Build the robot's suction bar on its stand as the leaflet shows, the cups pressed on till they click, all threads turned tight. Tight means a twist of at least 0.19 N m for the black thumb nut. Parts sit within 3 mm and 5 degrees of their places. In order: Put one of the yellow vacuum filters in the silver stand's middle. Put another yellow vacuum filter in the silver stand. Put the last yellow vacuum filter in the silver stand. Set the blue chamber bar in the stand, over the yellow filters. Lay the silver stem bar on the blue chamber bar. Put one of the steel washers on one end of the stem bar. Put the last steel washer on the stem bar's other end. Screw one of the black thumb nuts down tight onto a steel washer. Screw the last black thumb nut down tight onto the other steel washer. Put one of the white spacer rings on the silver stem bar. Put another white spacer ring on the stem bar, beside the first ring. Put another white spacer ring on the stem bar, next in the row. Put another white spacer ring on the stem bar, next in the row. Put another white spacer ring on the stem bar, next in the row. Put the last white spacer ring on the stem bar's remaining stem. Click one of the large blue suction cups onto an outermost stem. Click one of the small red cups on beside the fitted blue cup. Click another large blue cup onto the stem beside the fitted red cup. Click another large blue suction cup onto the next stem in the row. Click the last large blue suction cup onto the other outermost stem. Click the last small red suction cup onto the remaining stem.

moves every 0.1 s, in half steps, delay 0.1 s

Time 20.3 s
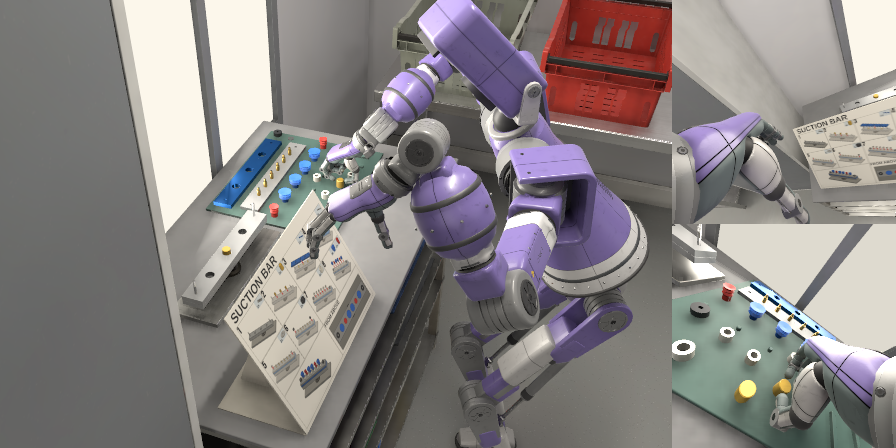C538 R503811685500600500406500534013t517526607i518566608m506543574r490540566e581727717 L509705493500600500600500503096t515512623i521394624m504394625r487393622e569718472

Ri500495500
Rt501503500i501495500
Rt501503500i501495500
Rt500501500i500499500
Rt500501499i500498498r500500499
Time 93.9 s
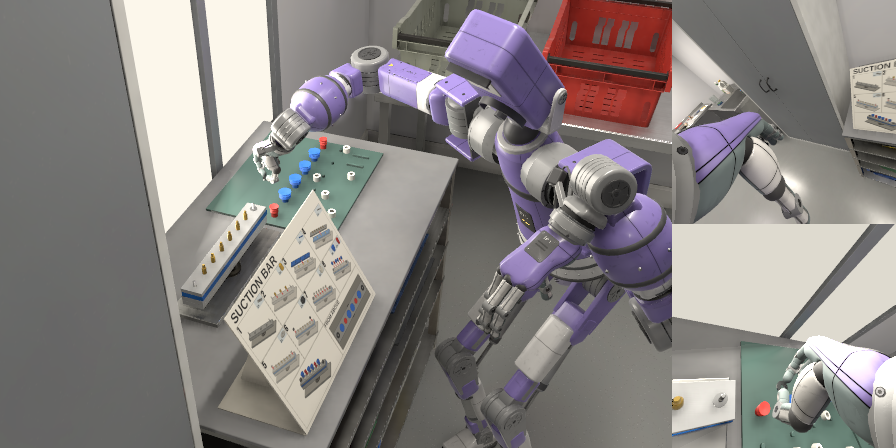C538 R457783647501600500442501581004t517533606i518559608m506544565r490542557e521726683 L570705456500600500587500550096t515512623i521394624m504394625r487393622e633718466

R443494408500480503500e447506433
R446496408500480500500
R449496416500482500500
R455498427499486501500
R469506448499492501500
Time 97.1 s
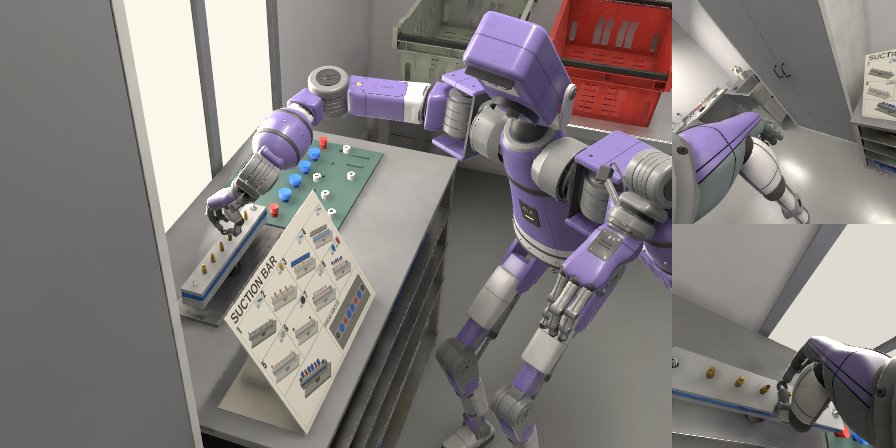C538 R438783596500600500418500557004t517533606i518559608m506544565r490542557e497718645 L592705456500600500579500562096t515512623i521394624m504394625r487393622e653718475

hold
Re499492496
hold
hold
R494500484500490500500
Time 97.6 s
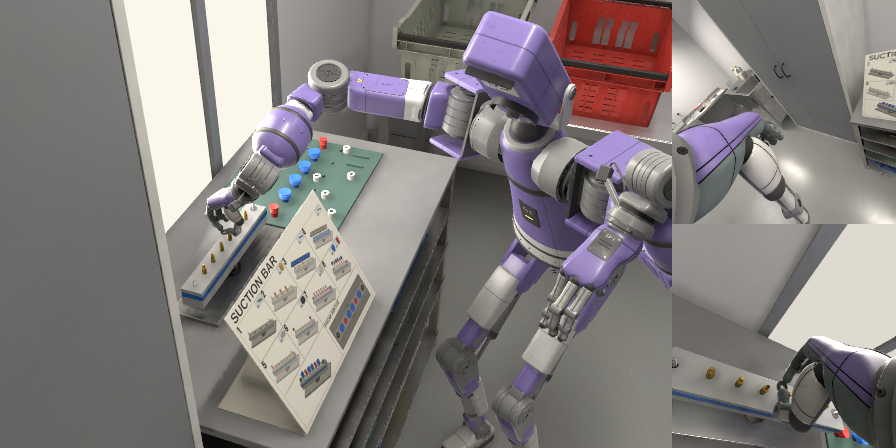C538 R438783596500600500418500557004t517533606i518559608m506544565r490542557e497715644 L592705456500600500579500562096t515512623i521394624m504394625r487393622e653718475

R486498467500478500500
R481496456500472500500
R481494448500468500500
R479494447500466500500
R478494448498466501500
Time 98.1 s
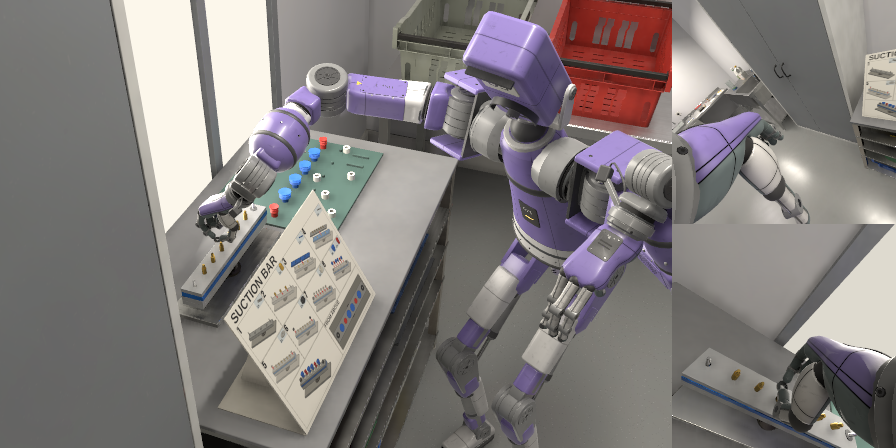C538 R435782587501600500408501540004t517533606i518559608m506544565r490542557e496715640 L592705456500600500579500562096t515512623i521394624m504394625r487393622e653718475

R478496445498466501500
R478496448500466503500
R479496447500466503500e496498467
R478496448500468500500
R478502448500472500500
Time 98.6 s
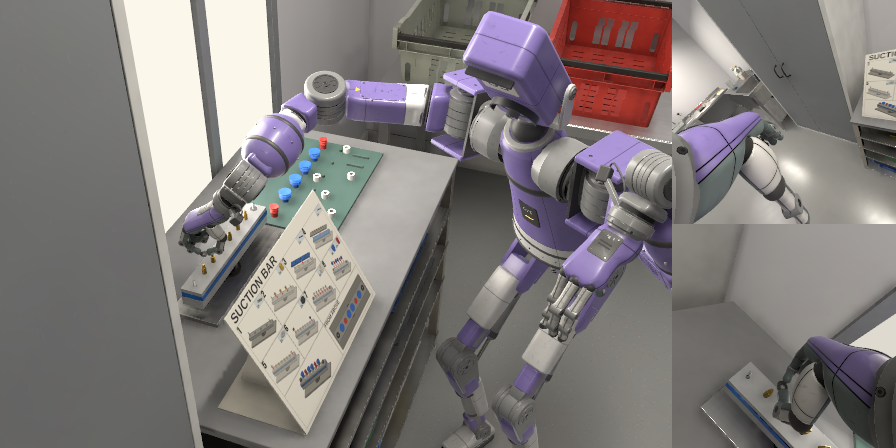C538 R429781573500600500400500509004t517533606i518559608m506544565r490542557e495716632 L592705456500600500579500562096t515512623i521394624m504394625r487393622e653718475

R479510450498478501500
R486516467498488501500
R494518487
R499518496
R499512498
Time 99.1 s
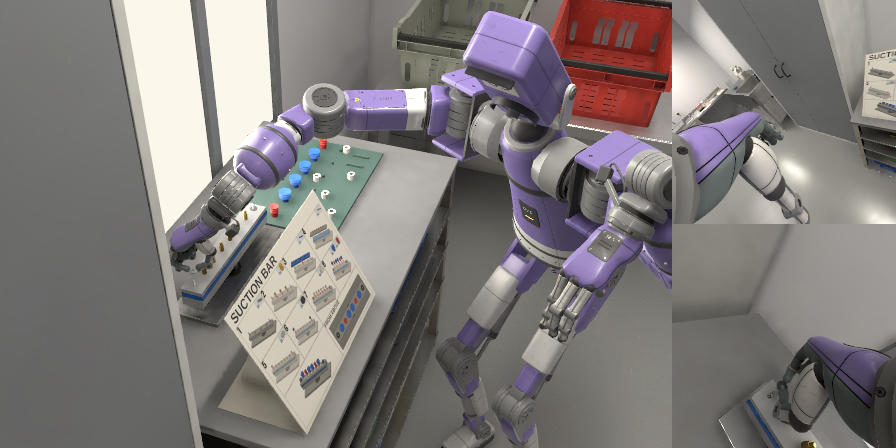C538 R425784563500600500400500493004t517533606i518559608m506544565r490542557e495719623 L592705456500600500579500562096t515512623i521394624m504394625r487393622e653718475

hold
R500502500
hold
hold
hold
Rt500503499i501496497
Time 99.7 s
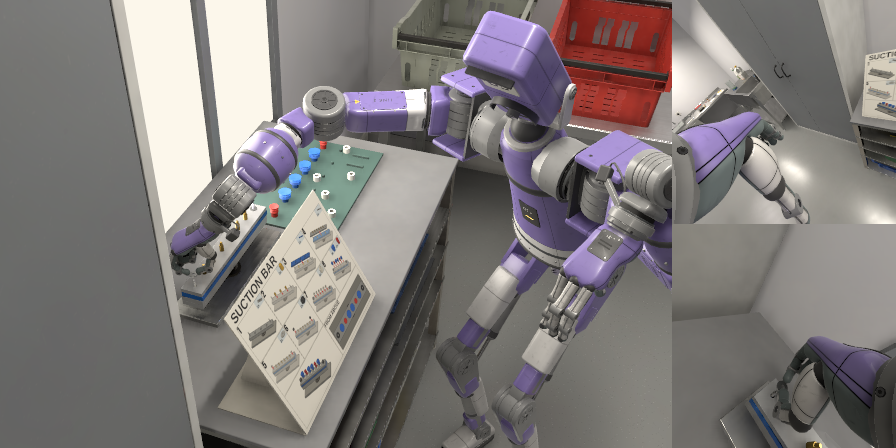C538 R425785562500600500400500493004t517533606i518559608m506544565r490542557e495720622 L592705456500600500579500562096t515512623i521394624m504394625r487393622e653718475

hold
hold
hold
hold
hold
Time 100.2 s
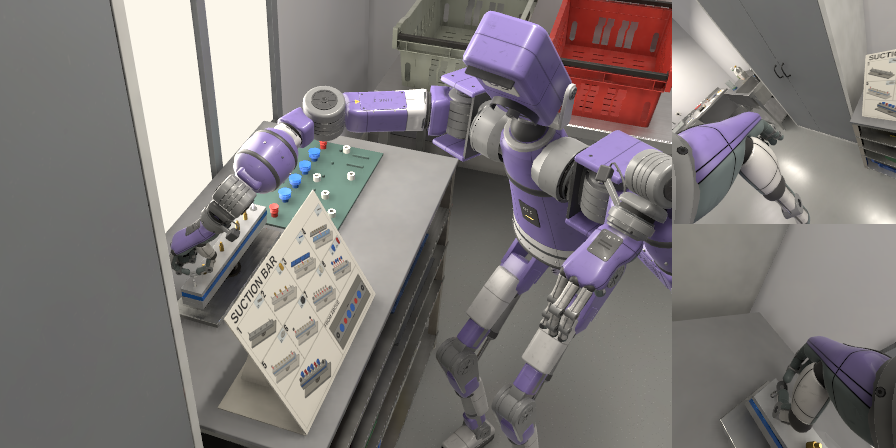C538 R425785562500600500400500493004t517532607i518559607m506544565r490542557e495720622 L592705456500600500579500562096t515512623i521394624m504394625r487393622e653718475

R498508501
R497516503
R497518503
R498514501
R500512500
R500512500
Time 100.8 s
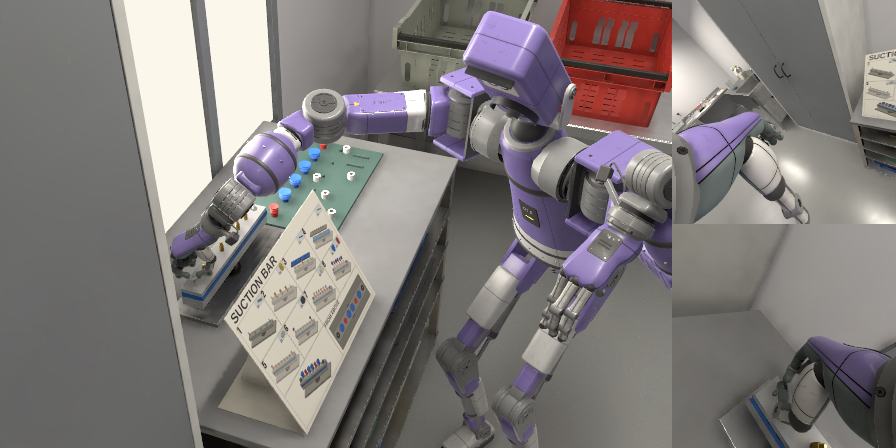C538 R424789563500600500400500493004t517532607i518559607m506544565r490542557e495722622 L592705456500600500579500562096t515512623i521394624m504394625r487393622e653718475

R500512500
R500510500
R500506500
hold
hold
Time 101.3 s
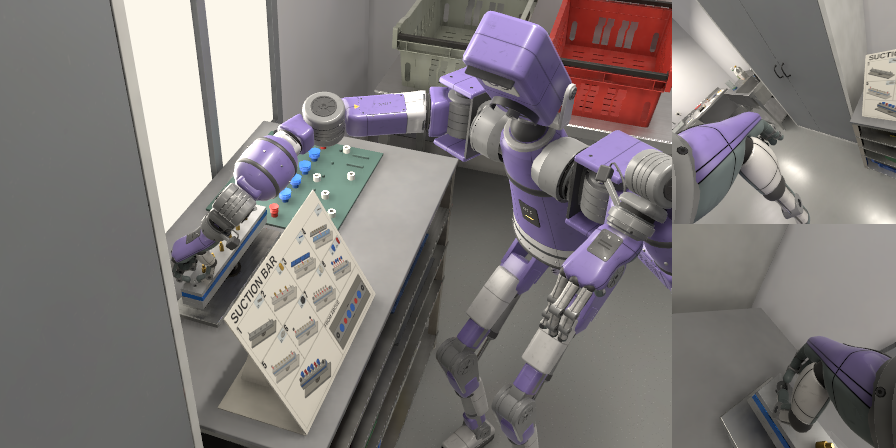C538 R424791563500600500400500493004t517532607i518559607m506544565r490542557e495723622 L592705456500600500579500562096t515512623i521394624m504394625r487393622e653718475

R500508500
R500516500t500504497i500497499
R500514500
R500508500t500503498i500498499
R500504500t500501500i500499499
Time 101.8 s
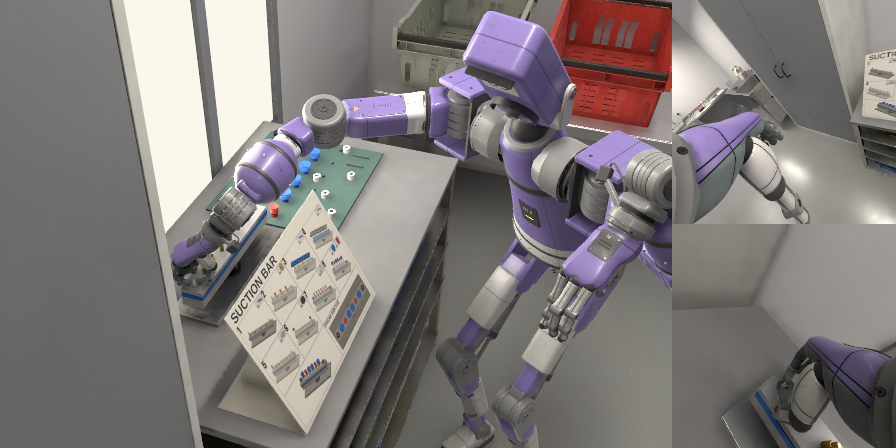C538 R424794563500600500400500493004t518533606i518560608m506544565r490542557e495725621 L592705456500600500579500562096t515512623i521394624m504394625r487393622e653718475

Rt500499501i500500499
Rt500498501i500501500
Rt500497501i500502500
Rt500494500i499507500m500499503r500499503
Rt500496499m500500506r500499505
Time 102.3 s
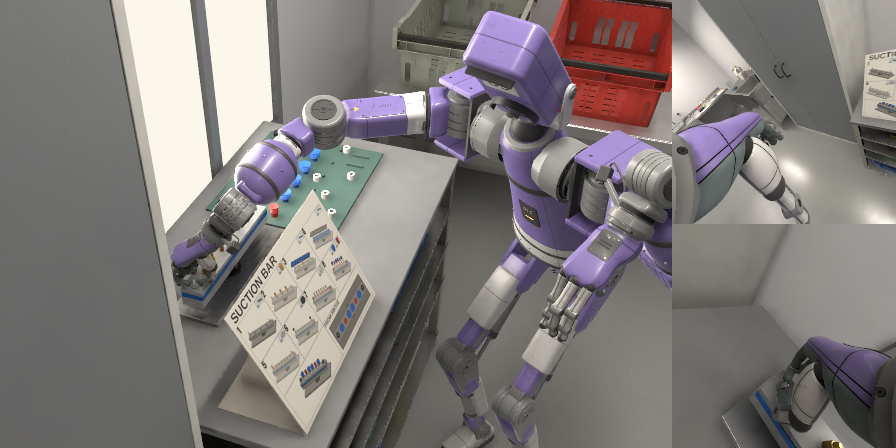C538 R424794563500600500400500493007t517530607i518561607m506544565r490542557e495725621 L592705456500600500579500562096t515512623i521394624m504394625r487393622e653718475

Rm500500506r500499506
Rm500500506r500499505
Rr500499504
hold
Rm500500501
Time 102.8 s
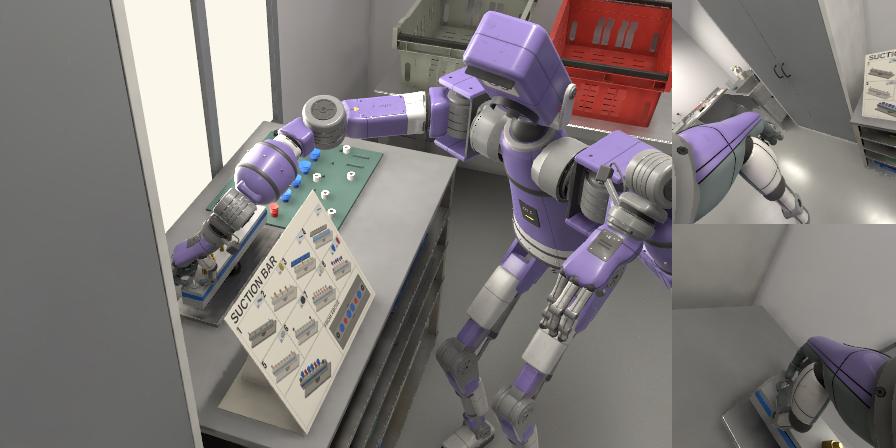C538 R424794563500600500400500493013t517527606i517567607m506543573r490540566e495725621 L592705456500600500579500562096t515512623i521394624m504394625r487393622e653718475

R500498500
R500486500m500500501
R500470500e498476501
R500452500e498468504
R500440500
R500442500
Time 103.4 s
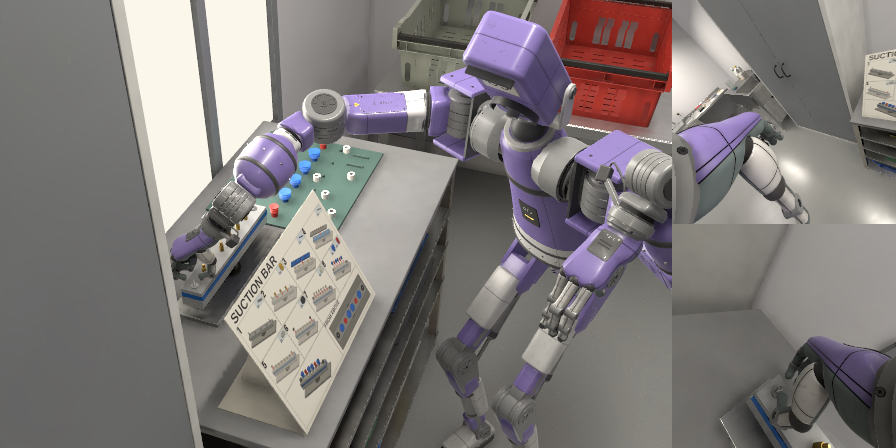C538 R424788563500600500400500493013t517527606i517567607m506543574r490540566e495721622 L592705456500600500579500562096t515512623i521394624m504394625r487393622e653718475

R498454501
R500472500
hold
hold
hold
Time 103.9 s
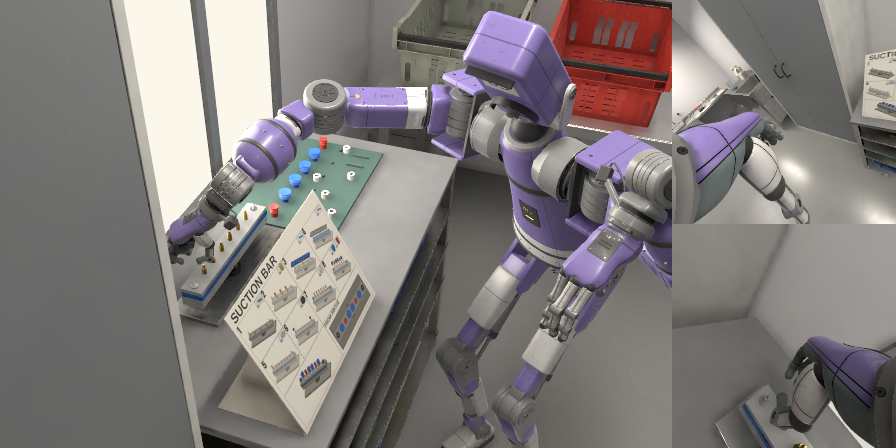C538 R424778563500600500400500493013t517527606i517567607m506543574r490540566e495717624 L592705456500600500579500562096t515512623i521394624m504394625r487393622e653718475

R500500500
Ri500500501
Rt500497504i500504506m500500504
Rt500488514i498515515m499504521
Rt500474517i502529516m499525542
Rt499468512i505531509m500549543
Rt499475503i505518502m500557527
Rt498487499i505508499m501536508
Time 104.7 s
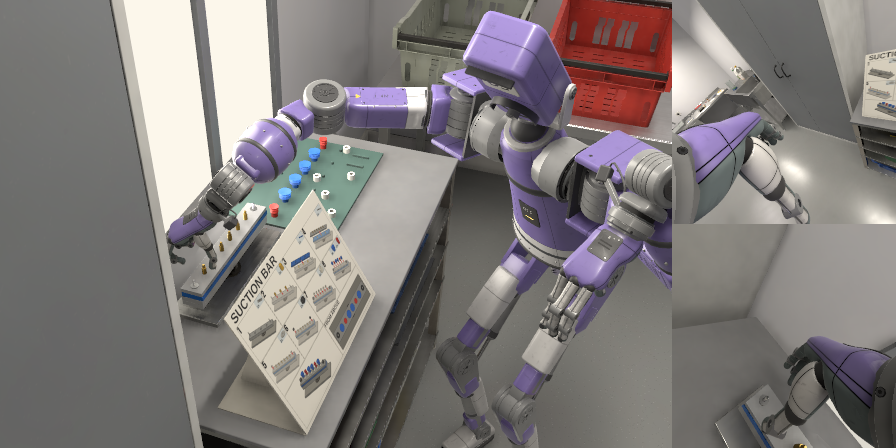C538 R424778563500600500400500493077t517497625i520601625m505578622r490540566e495717623 L592705456500600500579500562096t515512623i521394624m504394625r487393622e653718475

Rt498494498i503503499m501518500
Rt499497499
hold
Rt500502501i500499501m500499501
R507502512500494500500t500511501i500490501m500492500
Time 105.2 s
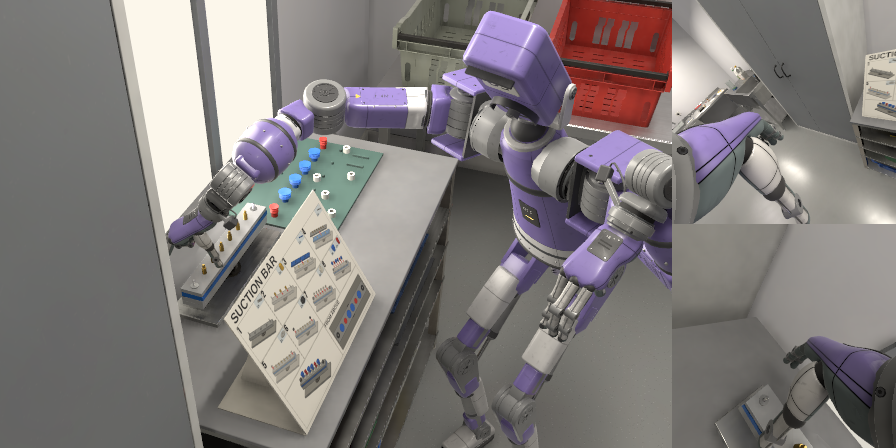C538 R424778563500600500400500493096t515488623i524605624m506606625r490540566e495717623 L592705456500600500579500562096t515512623i521394624m504394625r487393622e653718475

R519502529500486500500t500517501i500484501m500487500
R529504551500478500500m500488500
R541506568500470500500t500511500i500490500m500488500
R548506577500464500500t500512500i500488500m500488500e521496613
R551506580499462498500t500513500i500488500m500488500
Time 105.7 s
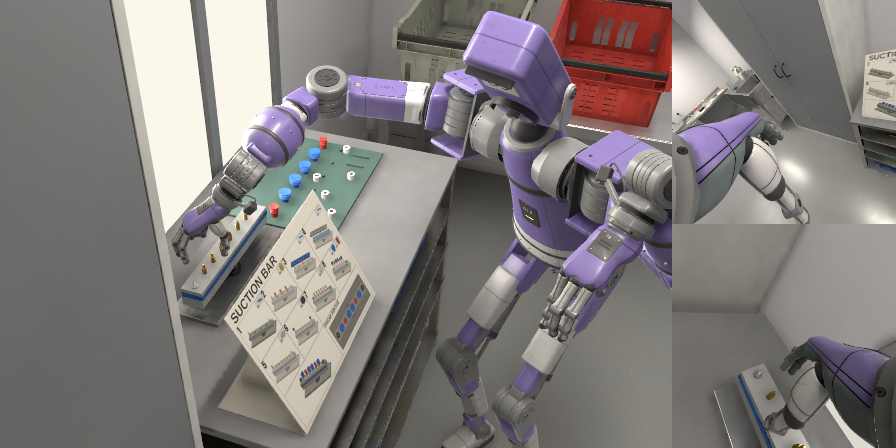C538 R431779575499600500403499474066t515507624i523587625m506588625r490540566e496716640 L592705456500600500579500562096t515512623i521394624m504394625r487393622e653718475

R554508580500462497500t500511500i500489500m500488500
R552508582500462497500t500501500i500499500m500499500
R553508583499460498500t500505499i500497499m500497499r500501498
R552508582499462498500t500502500i500498500m500496500r500500501
R552508582502462499500t500501500i500498500m500498500r500500501
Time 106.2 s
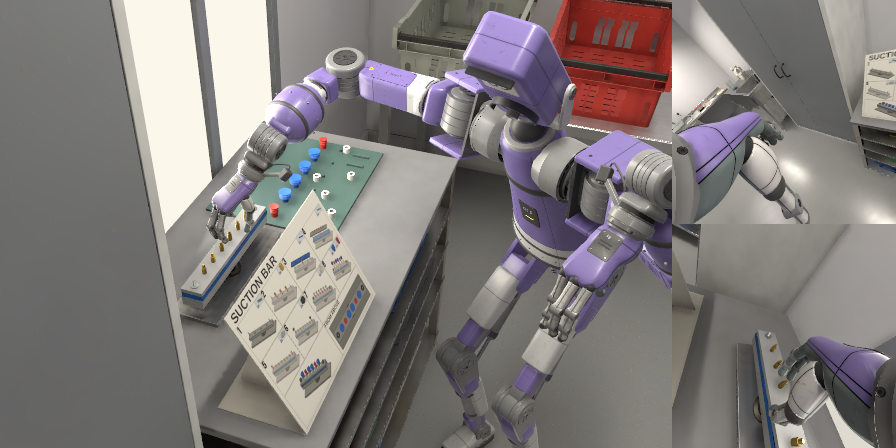C538 R445781596499600500418499442043t515519624i523576625m506578625r490541565e507719668 L592705456500600500579500562096t515512623i521394624m504394625r487393622e653718475

R550508583502462499500t500504500i500496500m500497500r500500498
R550508583500462497500t500500501i501500500m500499500r499500500
R552508584499460498500t500504500i500498500m500497500r500500499
R552506582499460498500t500499500i500501500m500499500r500500502e564520549
R550508583502462499500e560522541
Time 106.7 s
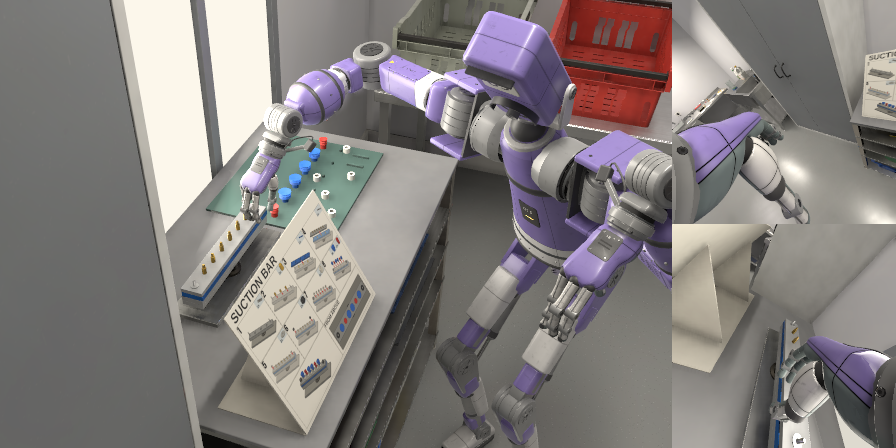C538 R459783618499600500444499417036t515522624i524573625m506573625r490540565e524723687 L592705456500600500579500562096t515512623i521394624m504394625r487393622e653718475

R549508581502462499500r500500501e558522535
R552508584500460497500e557522531
R551512580500462497500
R551520580500462497500
R541540568500470497500
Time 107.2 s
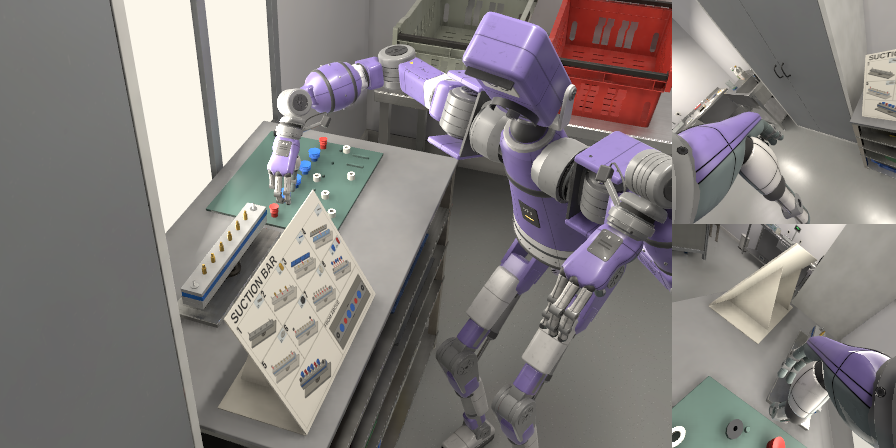C538 R473786639499600500476500403038t515520624i524573625m506573625r490540566e540729697 L592705456500600500579500562096t515512623i521394624m504394625r487393622e652718475

R529564551500482500500
R517564530500492500500e510510502
R509548514e502512499
R503530503
R500518500
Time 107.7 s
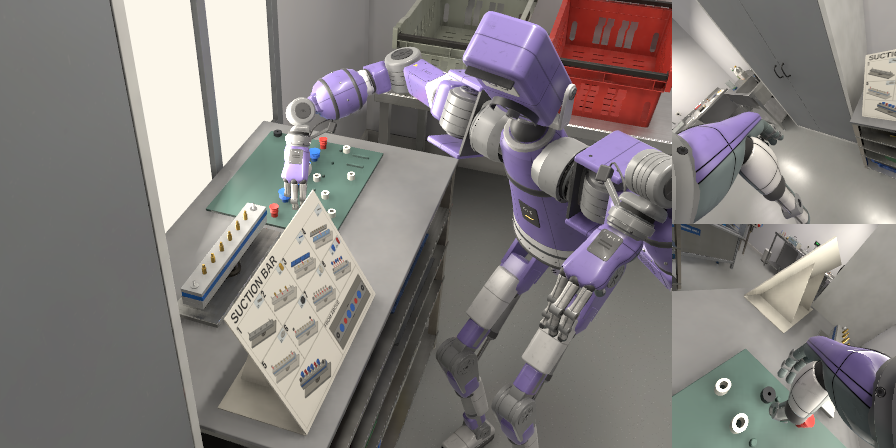C538 R479799649500600499488499401038t515520624i524573625m506573625r490540566e545732698 L592705456500600500579500562096t515512623i521394624m504394625r487393622e652718475

hold
hold
R500500500
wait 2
R502512496
R504524492
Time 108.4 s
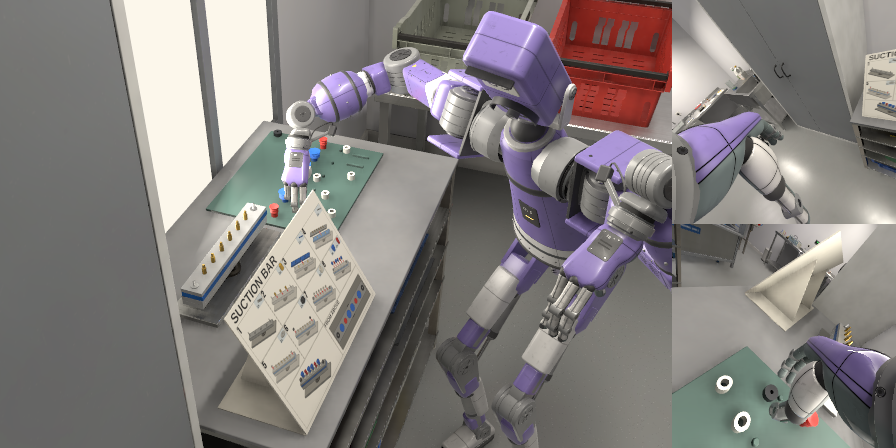C538 R479801649500600500487500401038t515520624i524573625m506573625r490540566e544732698 L592705456500600500579500562096t515512623i521394624m504394625r487393622e653718475

R504528492
R501528494t500502500i500498500m500498500
R500526497t500505500i500496500m500496500
R500522500m500496500
R500512500t500504500i500496500m500496500
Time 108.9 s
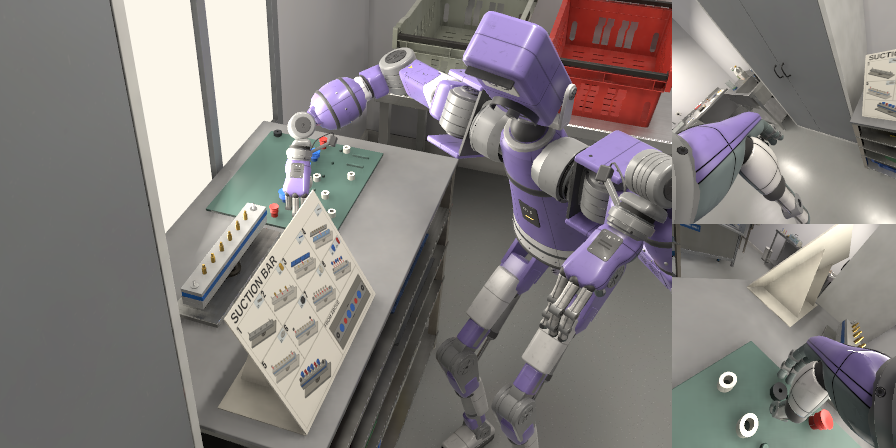C538 R480808647500600500487500401032t515523624i524571625m506570625r490540566e542733697 L592705456500600500579500562096t515512623i521394624m504394625r487393622e653718475

R500504500t500504500i500496500m500496500
Ri500496500m500496500
Rt500504500i500496500m500496500
Rt500504500i500496500m500496500
Rt500504500i500496500m500496500
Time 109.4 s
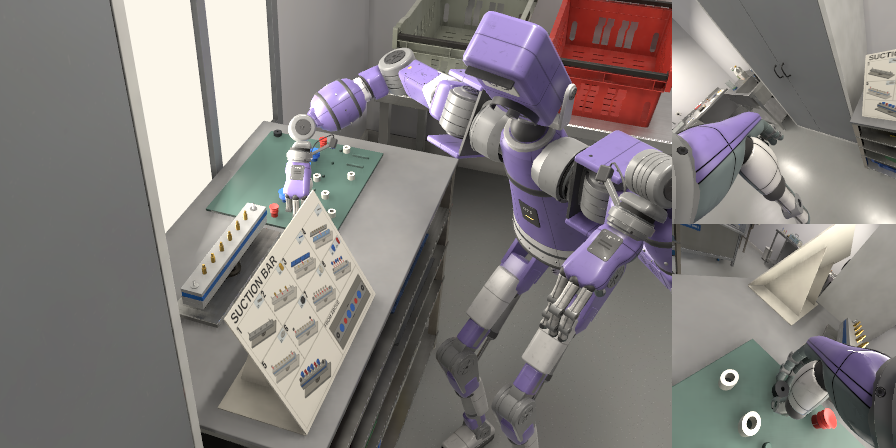C538 R480809647500600500487500401021t515529624i524565625m506564625r490540566e542733697 L592705456500600500579500562096t515512623i521394624m504394625r487393622e653718475

Rt500501500i499500500m500499500
Rt500507498i499497499m500498499r500500499
Rt501514496i499494498m500495498r500500497
Rt501517495i499492498m500493497
R500496500r500500497
R500480500t501516495i499491497m500491496r500500497
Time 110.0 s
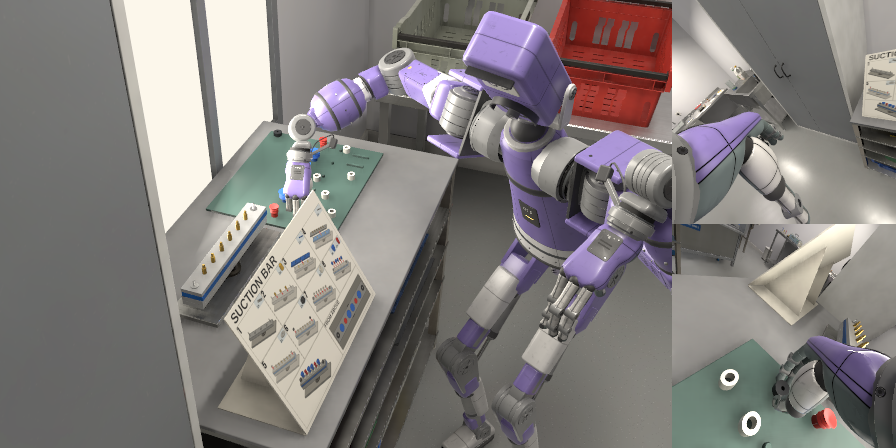C538 R480809647500600500487500401018t515531624i524564625m506563625r490540563e542733697 L592705456500600500579500562096t515512623i521394624m504394625r487393622e653718475

R500462500
R499440498502510499500r500500497
R495426494502520499500m499492497e527498511
R486424486500528500500r500501497
R474426475500534500500
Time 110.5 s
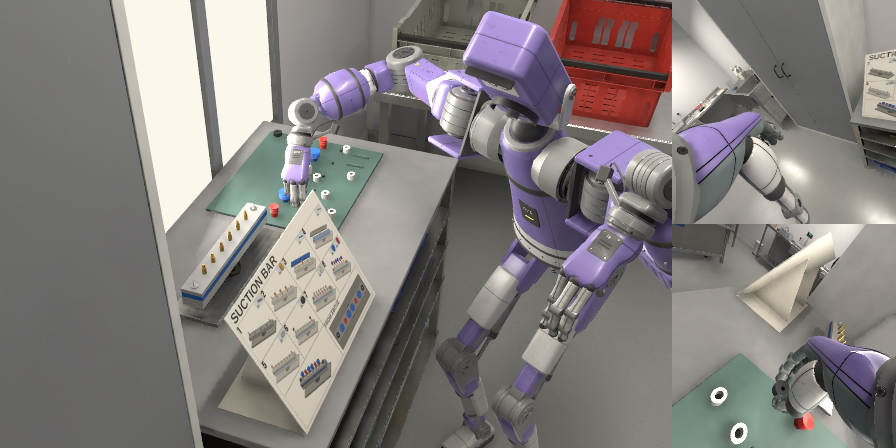C538 R479795647500600500478500403017t515531624i524563625m506563625r490541559e546732699 L592705456500600500579500562096t515512623i521394624m504394625r487393622e653718475

R462444464500536500500
R450458453500536500500t502516495r500501498
R441474445500536500500
R440488443500536500500
R439492442498536501500
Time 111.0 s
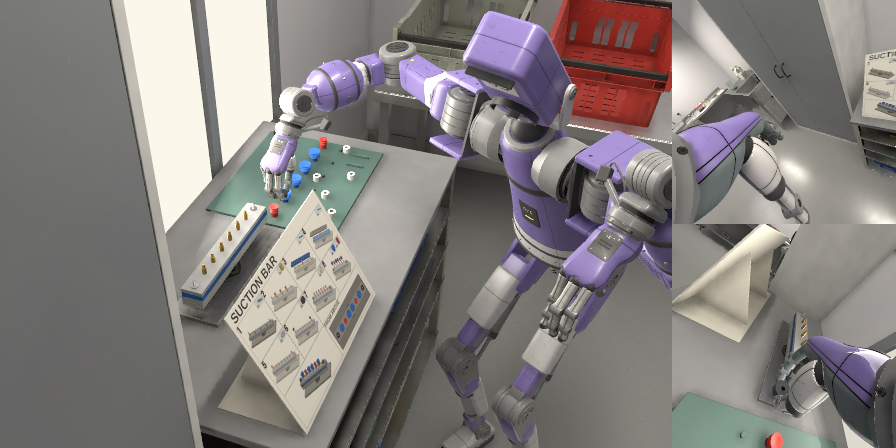C538 R466783635500600501447501415017t515531624i524563625m506563625r490542556e540727697 L592705456500600500579500562096t515512623i521394624m504394625r487393622e652718475

R442494442498536501500
R443494438498536501500
R444494435500536500500
R446496435501536502500
R449496436501536502500
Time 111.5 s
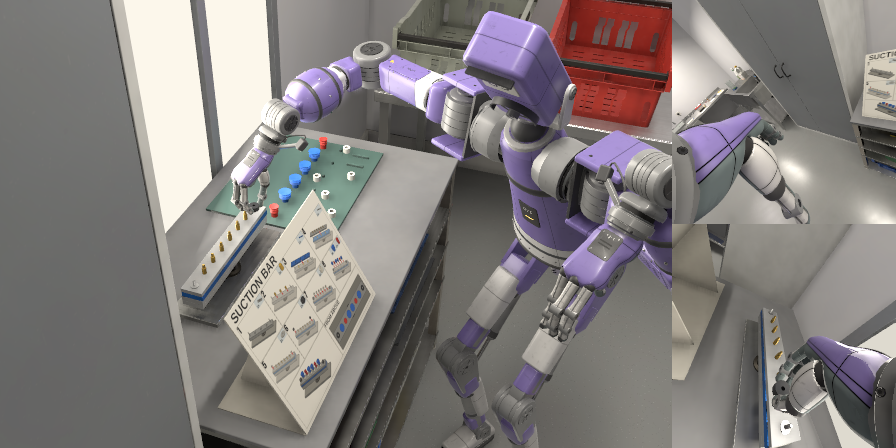C538 R451781618501600500422501437017t515531624i524563625m506562625r490542556e524723687 L592705456500600500579500562096t515512623i521394624m504394625r487393622e653718475

R452494433501536502500
R454496429500538500500e439484433
R458496428498536501500
R459492425500536503500
R463496424501536502500
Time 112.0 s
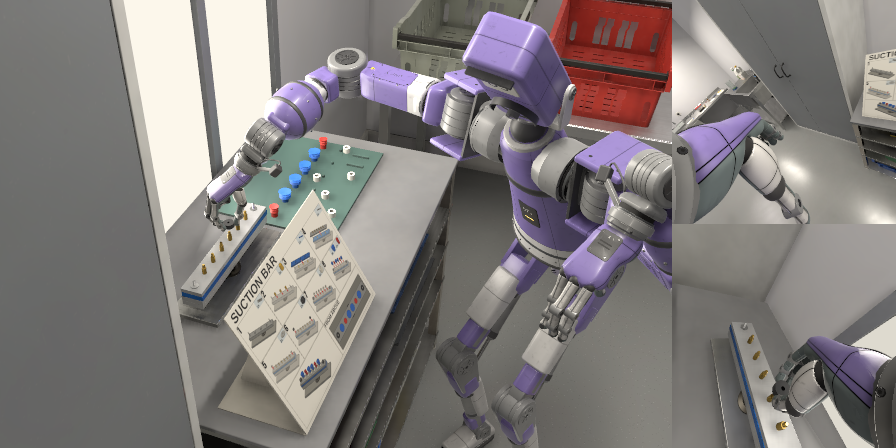C538 R439780600501600499406500466017t516531624i524563625m506562625r490542556e508720670 L592705456500600500579500562096t515512623i521394624m504394625r487393622e652718475

R467496423501538502500
R472496422500536500500
R473494421500536500500e469490396
R472496419501536502500e475492388
R472496422501536502500e483494382
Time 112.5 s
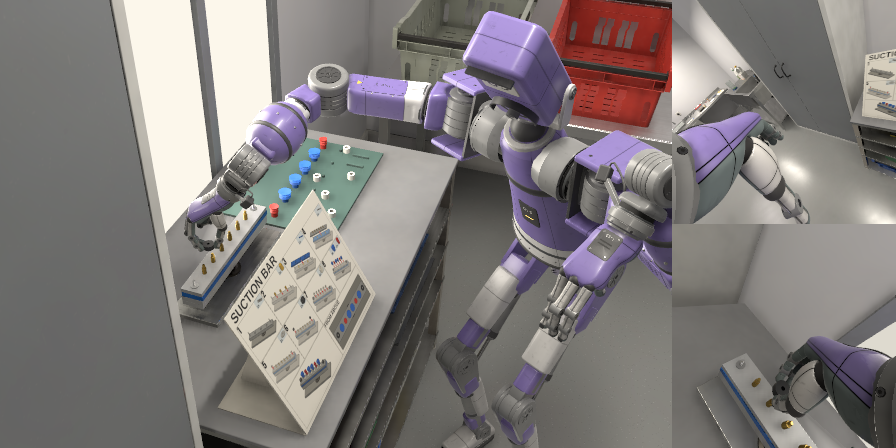C538 R430778579500600499400500500017t516531624i524563625m506562625r490542556e497718645 L592705456500600500579500562096t515512623i521394624m504394625r487393622e652718475

R474504425500532500500e491506383
R475508430501524502500
R486520455501514502500
R493522479
R497520497
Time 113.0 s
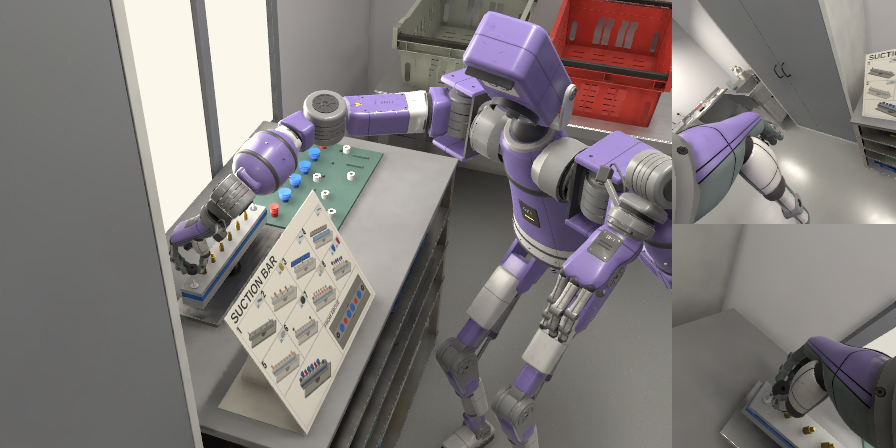C538 R425781562500600500402500521017t516531624i524563625m506562625r490542556e495719617 L592705456500600500579500562096t515512623i521394624m504394625r487393622e653718475

R499512498
hold
hold
hold
hold
hold
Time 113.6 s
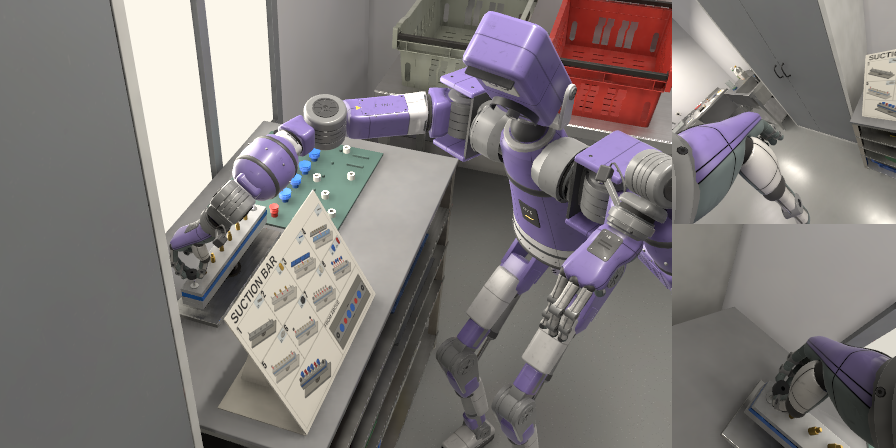C538 R424783562500600500402500521017t516531624i524563625m506562625r490542556e496721615 L592705456500600500579500562096t515512623i521394624m504394625r487393622e653718475

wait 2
R502506499
R504512499
R504514499
R500514500
R500514500
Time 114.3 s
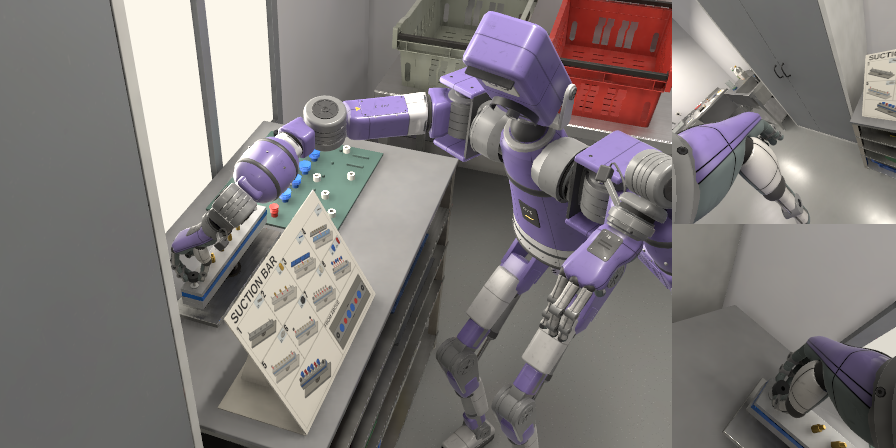C538 R425785562500600500402500521017t516531624i524563625m506562625r490542556e496722615 L592705456500600500579500562096t515512623i521394624m504394625r487393622e653718475

R500514500
hold
hold
hold
R497500500t500512496i498493498m500495498r500501500
R492500499t500504499i499498499m500498499r500501500
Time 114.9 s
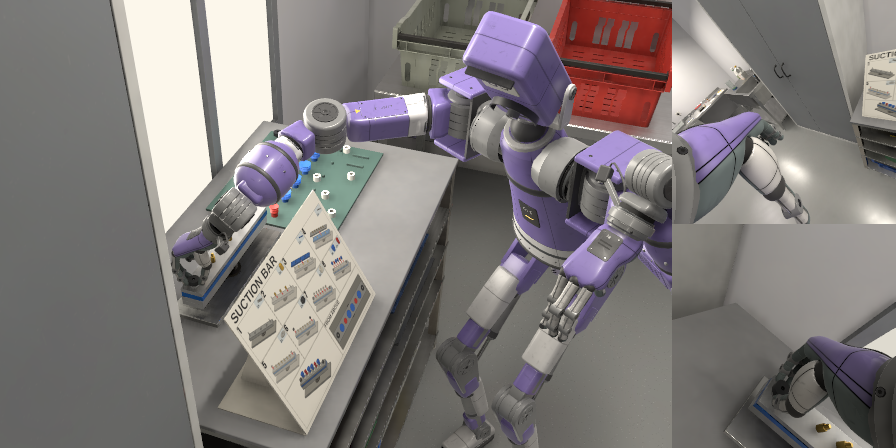C538 R425788562500600500402500521017t516531624i524563625m506562625r490542556e496724615 L592705456500600500579500562096t515512623i521394624m504394625r487393622e653718475

R483496496t501500500i500501500m500501500r500499500
R475494492t501500500i501502500m500502500r500499500
R471496490t501502499i501504500m500503500
R472498495t502505498i500504500m500503500
R471498503m500504500
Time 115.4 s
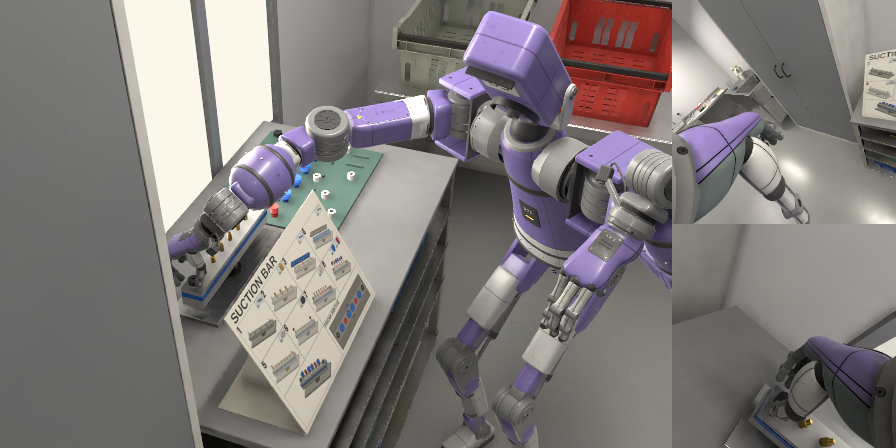C538 R420787560500600500402500521030t516519625i524565624m506564624r490542556e497725609 L592705456500600500579500562096t515512623i521394624m504394625r487393622e653718475

R473500512t499509498
R477500522t497510498
R484500531t495509498
R500500534t492506499
R515500527t492501500
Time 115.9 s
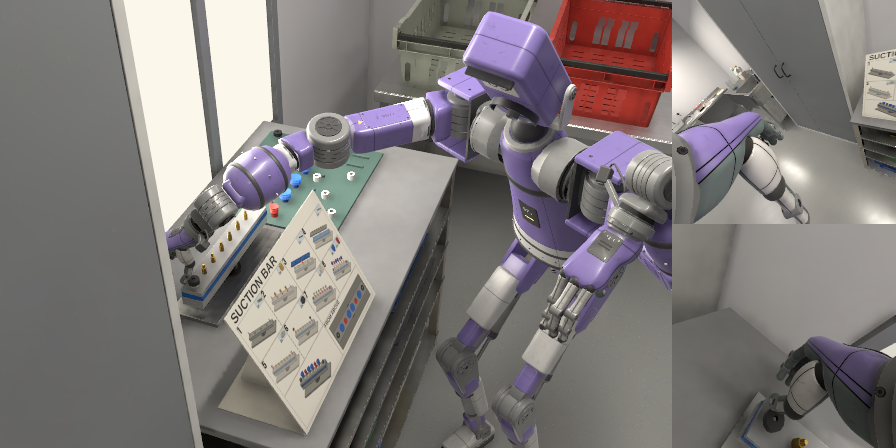C538 R415787564500600500402500521021t518531623i524568625m506568624r490542556e498727605 L592705456500600500579500562096t515512623i521394624m504394625r487393622e653718475

R523500512t496498501
R524500501t499496501r500500501
R522500492t502494502r500499504e497486513
R520500486t503492502r500499504
R515500480t504491502
